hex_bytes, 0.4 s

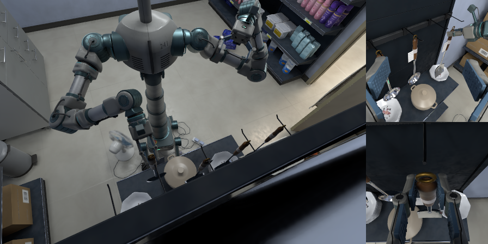R -73 633 202, 35 56 -75, -91 0 -42, 26. L 206 442 521, -35 24 -91, -94 -9 34, 96. Camera 1944, 5 87 49, 100 -6 0

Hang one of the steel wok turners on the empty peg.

7CEB58678800800800FFB7FF8027FD800800800000
